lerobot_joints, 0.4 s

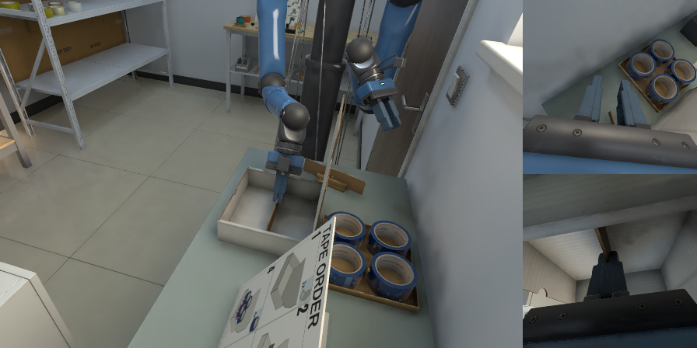R joints -24 19 84 -12 -76 24, 624 -24 51, 50 0 -87, 0 100 0, 2. L joints -23 0 139 -48 -107 -140, 450 230 242, 54 54 -64, 71 -70 0, 24. Torso joints 721. Base. Camera 1283 68 607, -79 -17 -59, -26 96 7
{"right_j1.pos": -24.0, "right_j2.pos": 19.4, "right_j3.pos": 84.2, "right_j4.pos": -12.2, "right_j5.pos": -76.2, "right_j6.pos": 24.1, "right_grip.pos": 2, "left_j1.pos": -23.3, "left_j2.pos": -0.5, "left_j3.pos": 139.2, "left_j4.pos": -48.4, "left_j5.pos": -107.2, "left_j6.pos": -140.0, "left_grip.pos": 26, "t1.pos": 720.8, "forward.pos": 0.0, "left.pos": 0.0, "turn_left.pos": 0.0}

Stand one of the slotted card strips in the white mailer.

{"right_j1.pos": -24.0, "right_j2.pos": 19.5, "right_j3.pos": 84.1, "right_j4.pos": -12.1, "right_j5.pos": -76.2, "right_j6.pos": 24.1, "right_grip.pos": 9, "left_j1.pos": -23.3, "left_j2.pos": -0.5, "left_j3.pos": 139.2, "left_j4.pos": -48.4, "left_j5.pos": -107.2, "left_j6.pos": -140.0, "left_grip.pos": 26, "t1.pos": 720.7, "forward.pos": 0.0, "left.pos": 0.2, "turn_left.pos": 0.0}
